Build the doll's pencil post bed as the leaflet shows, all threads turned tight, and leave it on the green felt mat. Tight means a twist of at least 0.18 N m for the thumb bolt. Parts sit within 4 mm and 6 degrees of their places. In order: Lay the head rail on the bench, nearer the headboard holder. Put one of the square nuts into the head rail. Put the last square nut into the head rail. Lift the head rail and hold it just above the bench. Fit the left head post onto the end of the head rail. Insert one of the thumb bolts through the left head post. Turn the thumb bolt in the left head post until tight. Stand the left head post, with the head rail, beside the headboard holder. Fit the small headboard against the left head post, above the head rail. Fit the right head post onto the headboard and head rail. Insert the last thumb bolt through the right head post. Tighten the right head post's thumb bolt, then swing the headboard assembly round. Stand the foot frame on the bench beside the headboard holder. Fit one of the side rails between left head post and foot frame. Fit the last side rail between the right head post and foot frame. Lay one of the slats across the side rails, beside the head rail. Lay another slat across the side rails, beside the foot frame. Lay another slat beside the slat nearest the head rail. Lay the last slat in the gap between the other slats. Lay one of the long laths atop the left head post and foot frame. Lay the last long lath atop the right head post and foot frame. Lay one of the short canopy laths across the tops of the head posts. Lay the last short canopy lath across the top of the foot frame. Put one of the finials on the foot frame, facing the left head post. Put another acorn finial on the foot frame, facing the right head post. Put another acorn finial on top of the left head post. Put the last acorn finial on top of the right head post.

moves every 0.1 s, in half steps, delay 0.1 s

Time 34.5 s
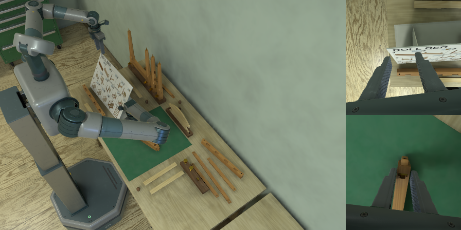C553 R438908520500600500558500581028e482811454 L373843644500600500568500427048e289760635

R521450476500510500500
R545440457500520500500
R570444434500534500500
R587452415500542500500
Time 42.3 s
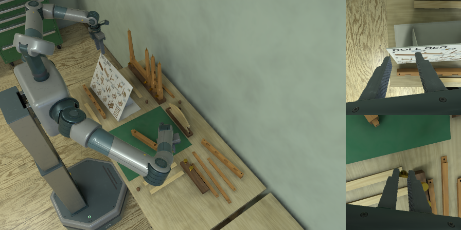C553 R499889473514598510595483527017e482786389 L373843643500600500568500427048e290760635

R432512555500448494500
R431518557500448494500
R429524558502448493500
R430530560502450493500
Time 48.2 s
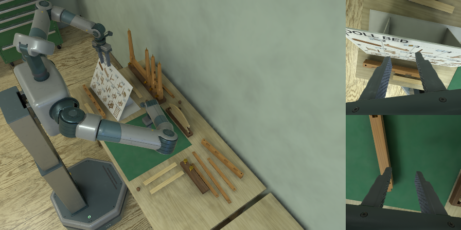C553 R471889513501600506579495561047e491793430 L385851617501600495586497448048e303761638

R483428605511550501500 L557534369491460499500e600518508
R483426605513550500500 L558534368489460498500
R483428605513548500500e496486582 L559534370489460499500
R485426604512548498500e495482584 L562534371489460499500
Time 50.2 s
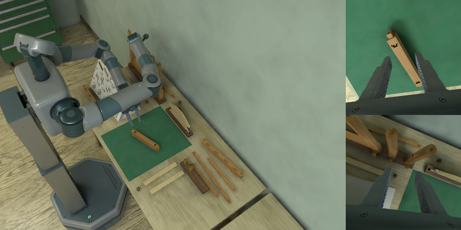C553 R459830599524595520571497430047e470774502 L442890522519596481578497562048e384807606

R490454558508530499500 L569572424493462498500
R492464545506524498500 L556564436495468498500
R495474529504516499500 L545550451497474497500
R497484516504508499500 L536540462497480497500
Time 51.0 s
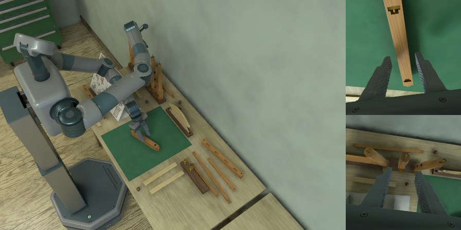C553 R458822610528594519556500417047e458768515 L457906506525595481558501581048e391824585

L499498498
hold
hold
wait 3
L501510497502500499500
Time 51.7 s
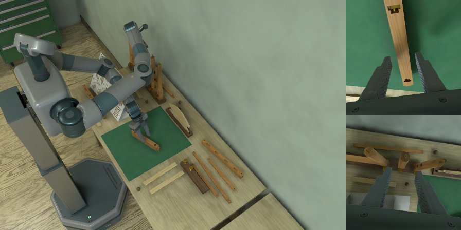C553 R458822610528594520556500417047e459768515 L457906506525595481558501581048e391825584

L502522495
L508540491
L511550488e503516472
L511548490
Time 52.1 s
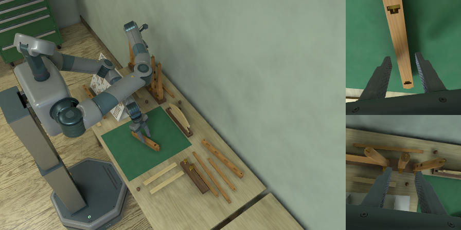C553 R458822610528594520556500417047e459768515 L458909505525595482558500581048e391826583

L508536491
R497498497 L504520494
hold
hold
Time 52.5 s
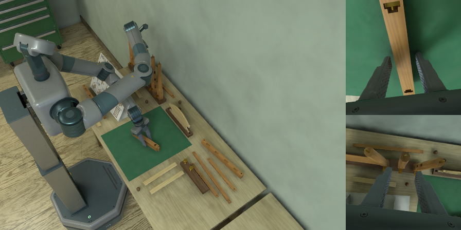C553 R458822610528594520556500417047e459768515 L459916504525595482558500581048e391828579

L499500498500500500460
L499500498500500500460
L499498498500500500460
hold
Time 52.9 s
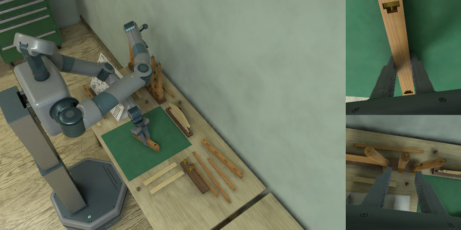C553 R458822610528594520556500417047e459768515 L460917504525595482558500581025e391828579

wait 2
R502508499 L498484501
R507522502 L497470503500502500500
R513548508 L496456518500514500500
R522570514 L491454537500528500500
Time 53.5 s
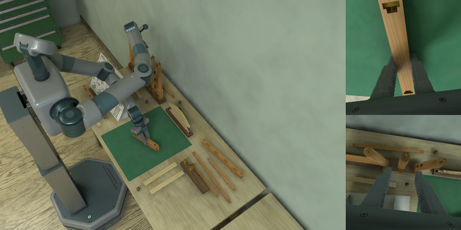C553 R458824610528594520556500417047e458769515 L460915504525595482559500581026e391828579

R525586517 L488458553500540500500
R527594518 L485468562500548500500
R527590516 L484474565500550500500
R522580514 L483478567500552500500
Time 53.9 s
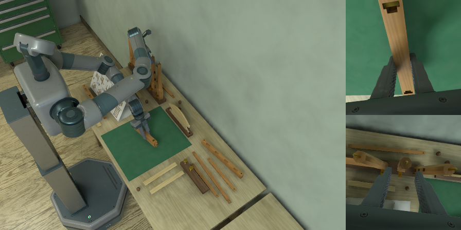C553 R462836613528594519556500417047e456775516 L458909511522595477573500569026e391820588

R518558511 L485478567500552500500
R512540504 L485480567500552500500
R507520502 L483480567502552499500
R502508499502500499460 L483480567502552499500
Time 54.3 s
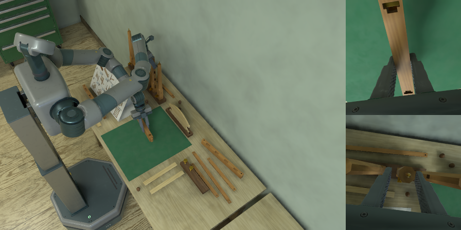C553 R466848615528594519556500417047e453781517 L456906522514595472589500545026e389813597

R499500496500500500460 L483480569502552499500
R499498496500500500460 L485480567501550502500
L485482562501546502500
L488482553500540500500
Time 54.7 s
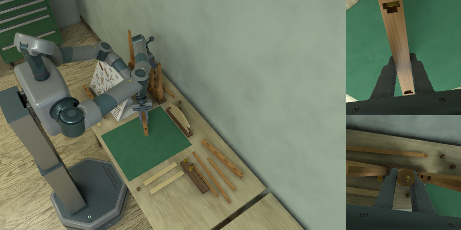C553 R466849616528594520556500417024e453782517 L453903534506595469599499517026e387807603

L490486537500530500500
L492490526502520499500
hold
hold
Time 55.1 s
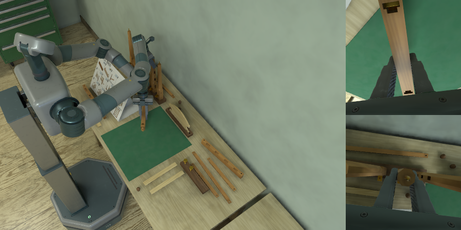C553 R466849616528594519556500417024e453782517 L451901541500595468600500498026e386804606

L500496500
hold
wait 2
R499484496
R498466494
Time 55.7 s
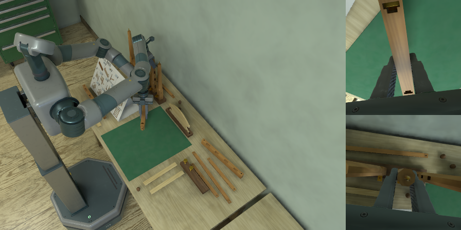C553 R466849616528594519556500417024e453782517 L451901542499595469600500496026e386804606

R496440493500492500500
R492426490500482500500
R491430486502468499500
R490446482500458500500
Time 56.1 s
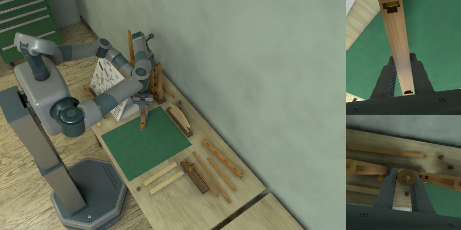C553 R465842616528594520559500419024e455778517 L452901542499595469600500496026e386804606

R487462481500452500500
R487470481500450500500
R487474479500448500500
R487474479500448500500
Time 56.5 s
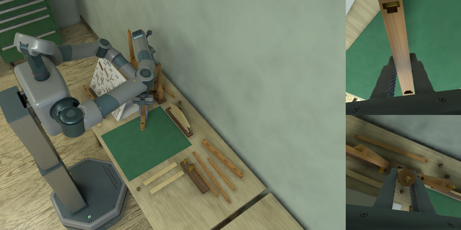C553 R464835613522594526577500437024e462775511 L452901542499595469600500496026e386804606

R487474475500448500500
R490474470500450500500
R494474464501450502500
R500474456501450502500
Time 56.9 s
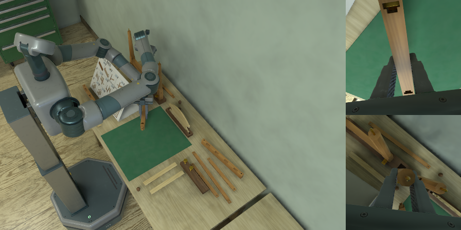C553 R462832610514594532592500462024e468774505 L452901542499595469600500496026e386804606

R505474446500448500500
R508474436500448500500
R513474426500448500500
R519472420500450500500
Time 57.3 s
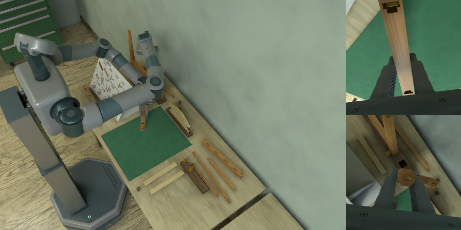C553 R463828602504594534599500490024e475773496 L452901542499595469600500496026e386804606

R524472409500450500500
R528472402500448500500
R533472392500448500500
R536470384500448500500
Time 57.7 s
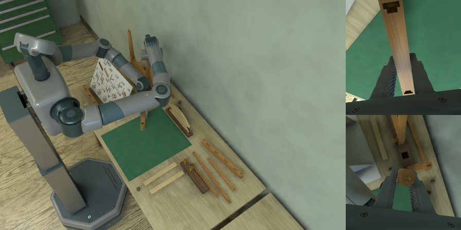C553 R466824589494594534598500518024e483773482 L452901542499595469600500496026e386804606

R542470376500450500500
R546472368498450501500
R546474364498450501500
R541478361498448501500
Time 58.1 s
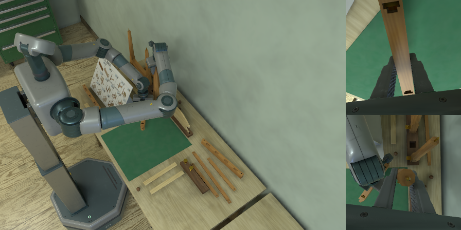C553 R473819569485594531589499546024e490772465 L452901542499595469600500496026e386804606

R534484364500448500500
R526490366500448500500
R515500370498448501500
R502510377498448501500
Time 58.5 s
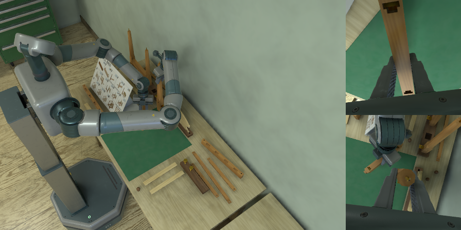C553 R480817547477594525572499569024e494772447 L452901542499595469600500496026e386804606

R485524382498450501500
R468536388498450501500
R445552400498450501500
R425566411498452501500
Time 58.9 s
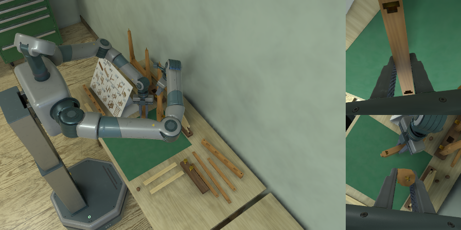C553 R479820528470594518550499587024e494775433 L452901542499595469600500496026e386804606

R407578426500454500500
R398584438500458500500
R395586445498460501500
R399584452498464501500
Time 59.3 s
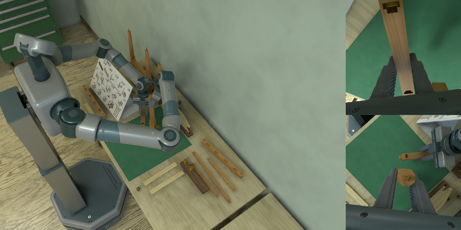C553 R466832515467594509525499597024e493782425 L452901542499595469600500496026e386804606

R416574470499470503500
R437562488499478503500
R462544507
R480530515500494500500
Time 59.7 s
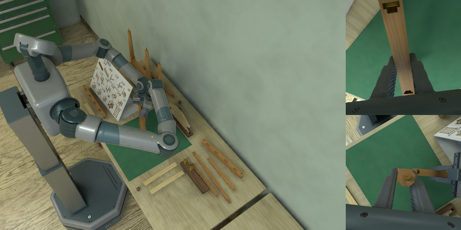C553 R452845509466594503507500600024e491790424 L452901542499595469600500496026e386804606

R493516515
hold
hold
hold
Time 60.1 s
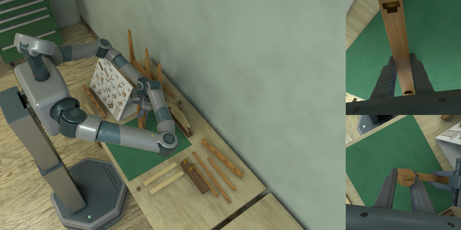C553 R450850511466594502505500600024e491793427 L452901542499595469600500496026e386804606

hold
hold
R497496503
R495496504
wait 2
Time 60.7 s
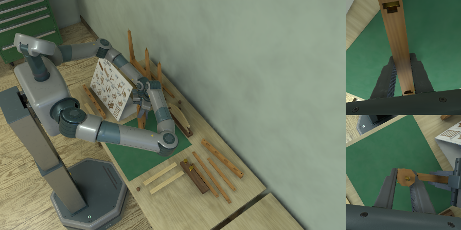C553 R450850511466594502505500600024e491793427 L452901542499595469600500496026e386804606

hold
hold
R501498502500498500500 L497498499
R501498504500496500500 L499498498
hold
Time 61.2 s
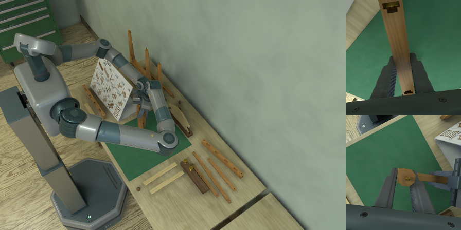C553 R450850512465594502504500600024e491793428 L452901542499595469600500496026e386804606

hold
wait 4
L494496502
L495496504
hold
